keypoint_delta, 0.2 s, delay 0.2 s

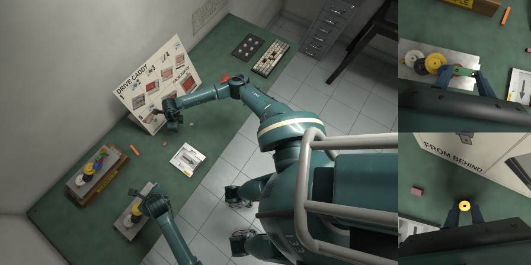R -135 945 449, 1 100 0, 2 0 100, 24. L -223 880 105, -36 89 28, 60 0 80, 53. Base. Camera 961, -2 91 41, 100 2 0

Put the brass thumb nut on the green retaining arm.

R500500500500499511499500490 L500501500509500512491500488 B500500500
